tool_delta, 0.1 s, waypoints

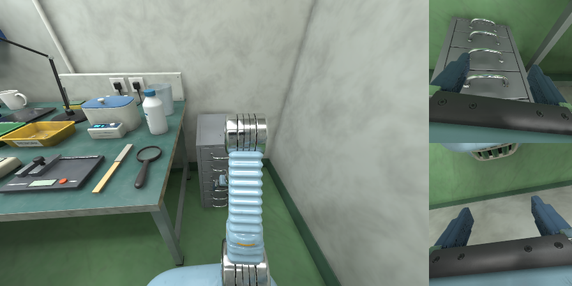R 338 221 -41, 0 100 0, -7 0 100, 94. L 47 670 504, -23 93 29, -97 -20 -13, 94. Camera 1082, 0 58 81, 100 0 0

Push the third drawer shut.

done
